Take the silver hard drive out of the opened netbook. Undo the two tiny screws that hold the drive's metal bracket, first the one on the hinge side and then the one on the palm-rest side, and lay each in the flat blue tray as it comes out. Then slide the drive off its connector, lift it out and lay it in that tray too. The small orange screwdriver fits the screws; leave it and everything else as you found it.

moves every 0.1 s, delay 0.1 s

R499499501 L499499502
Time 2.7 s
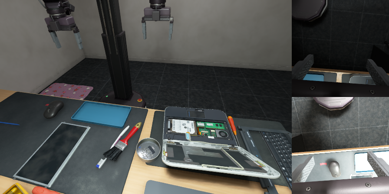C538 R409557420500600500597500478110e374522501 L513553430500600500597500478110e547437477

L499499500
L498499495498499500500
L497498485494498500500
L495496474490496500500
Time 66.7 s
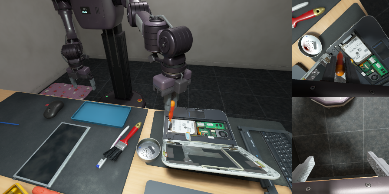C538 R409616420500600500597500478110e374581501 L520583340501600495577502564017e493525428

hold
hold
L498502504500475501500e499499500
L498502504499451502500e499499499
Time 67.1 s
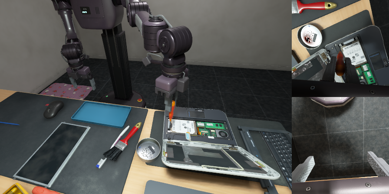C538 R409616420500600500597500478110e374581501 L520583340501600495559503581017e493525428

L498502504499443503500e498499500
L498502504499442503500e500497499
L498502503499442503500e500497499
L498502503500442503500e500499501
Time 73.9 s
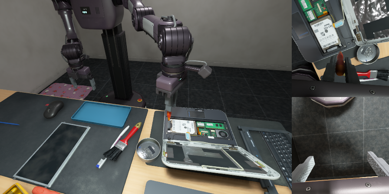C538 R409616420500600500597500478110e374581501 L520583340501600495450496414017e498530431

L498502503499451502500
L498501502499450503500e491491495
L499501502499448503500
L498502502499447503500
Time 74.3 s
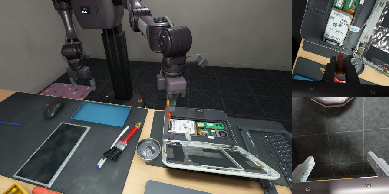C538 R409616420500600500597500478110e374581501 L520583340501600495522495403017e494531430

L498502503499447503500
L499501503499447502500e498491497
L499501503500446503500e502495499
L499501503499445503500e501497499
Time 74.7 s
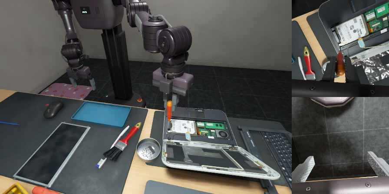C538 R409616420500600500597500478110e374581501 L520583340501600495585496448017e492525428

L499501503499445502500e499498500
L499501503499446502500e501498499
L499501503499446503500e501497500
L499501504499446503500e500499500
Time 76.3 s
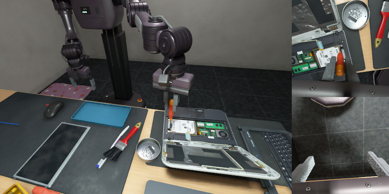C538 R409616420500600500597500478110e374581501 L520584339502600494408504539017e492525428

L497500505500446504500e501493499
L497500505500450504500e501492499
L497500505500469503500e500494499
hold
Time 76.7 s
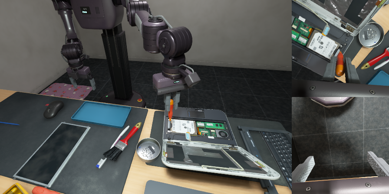C538 R409616420500600500597500478110e374581501 L521584340502600495406500465017e492524428

hold
hold
L496496504
L496492504500504501500
L497492504501524500500
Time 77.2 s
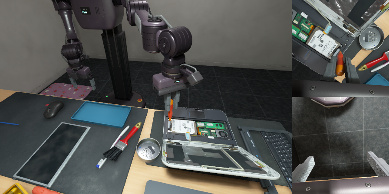C538 R409616420500600500597500478110e374581501 L520583340502600495407500462017e492524428

L499496505501546498500
L500497504500555497500
L500499504500556497500
L499498503501557498500
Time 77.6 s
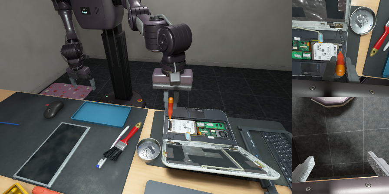C538 R409616420500600500597500478110e374581501 L520582340502600495404503529017e493529429

L499498503501557498500
L499498502500556498500
L499499503500556497500e511488499
L499498503501556497500
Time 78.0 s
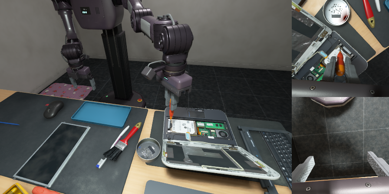C538 R409616420500600500597500478110e374581501 L520582340501600495460505592017e496532431

L498498503501556498500
L498498503501556498500e503483497
L498498504501556498500e500494499
L498498504501556497500e499499500
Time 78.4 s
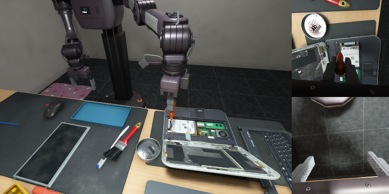C538 R409616420500600500597500478110e374581501 L520582340501600495544504590017e500524430

L498498503500556497500e499498499
L498498503500557497500e499497498
L498498504501557497500e498498498
L498498504501556497500e499496499
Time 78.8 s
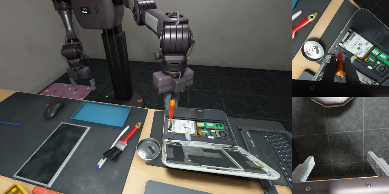C538 R409616420500600500597500478110e374581501 L520582339501600495597500525017e500524430

L498499504501556497500e499498500
L499498504500557497500e500500500
L498498504500557497500e500499499
L498498504501557497500e499498500
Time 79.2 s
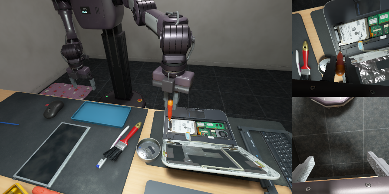C538 R409616420500600500597500478110e374581501 L520582339501600495582496443017e500524430

L498499504501557497500e499497499
L498499503500556497500e499499499
L498498504500556497500e500498499
L498498504501557497500e498498498
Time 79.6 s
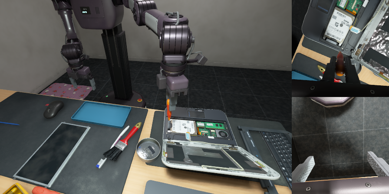C538 R409616420500600500597500478110e374581501 L520582339501600495510495401017e500524430

L499498504501557497500e499497499
L498498504500557497500e500499499
L499498504500557497500e501496499
L499499504501556497500e500494499
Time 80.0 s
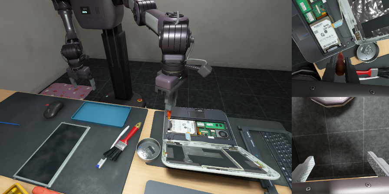C538 R409616420500600500597500478110e374580501 L520582340501600495430497428017e500524430

L499498503501552498500e499491498
L498498503500533499500
L498498504500512499500
hold
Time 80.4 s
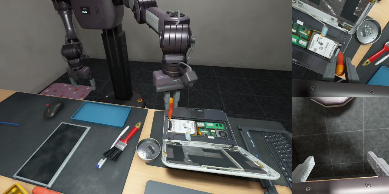C538 R409616420500600500597500478110e374581501 L520582340501600495402500481017e500522430

hold
L498498504499477501500
L498498504499455502500
L498499503499447503500
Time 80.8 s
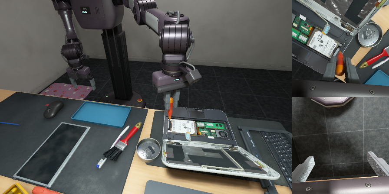C538 R409616420500600500597500478110e374581501 L520582340501600495409499459017e500524430

L498499503499447503500
L498499503499447502500
L498498503499447502500
L498498503499447502500
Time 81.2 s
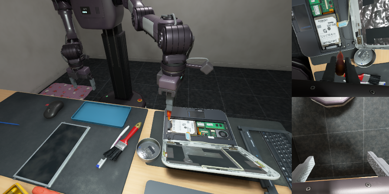C538 R409616420500600500597500478110e374581501 L520582340501600495467495406017e497530431

L498499503500446502500
L499498503500446502500
L499498503499451502500
L499498503499470501500
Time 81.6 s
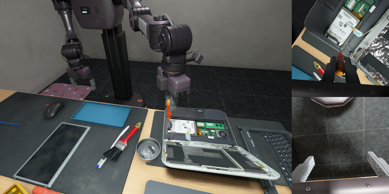C538 R409616420500600500597500478110e374581501 L520582340501600495547495412017e495530430

L499498503500490500500
L499498503
hold
hold
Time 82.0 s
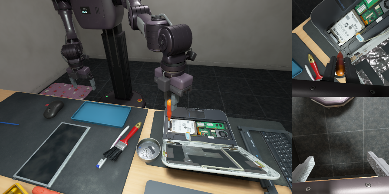C538 R409616420500600500597500478110e374581501 L520582339502600495561495421017e494528429

L499500504
L499502505
L499503505
L499503504500497500500
L499501503499483501500e496487496
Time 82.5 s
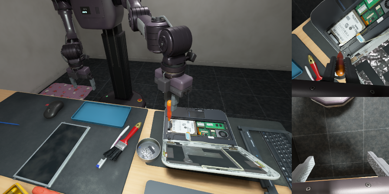C538 R409616420500600500597500478110e374581501 L520583340501600495561495421017e494530430

L499501503499467502500
L498501503500456502500e497487497
L498501503500450502500e500495499
L499501504499447503500e500497499
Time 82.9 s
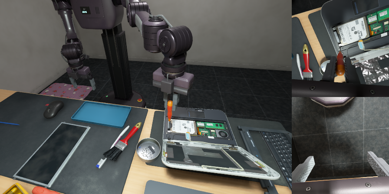C538 R409616420500600500597500478110e374581501 L520583340501600495589496454017e492525428

L499501504499446503500e501497499
L498501504499445503500e500498499
L498501504499445503500e500499499
L498501504500445503500e500498500
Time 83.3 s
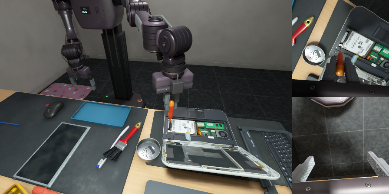C538 R409616420500600500597500478110e374581501 L520583340501600495594501533017e492525428

L498501504500446503500e501498500
L499501504499446503500e500499500
L498501504499445503500e500498499
L498501503500445502500e501498500
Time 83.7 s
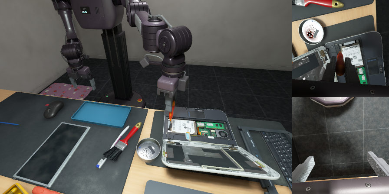C538 R409616420500600500597500478110e374580501 L520583340501600494539505592017e492525428

L498501503500445502500e500498500
L499501504499445503500e502499499
L499501504499445503500e500499500
L499501504499446503500e501497499
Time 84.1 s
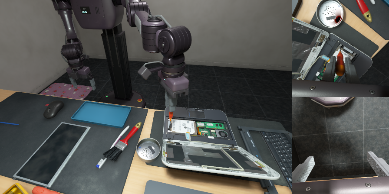C538 R409616420500600500597500478110e374581501 L520583340502600495458505591017e492525428

L498501504499445503500e500497499
L498501503500445503500e502497500
L498501503500445503500e502498500
L499502504499445503500e500496499
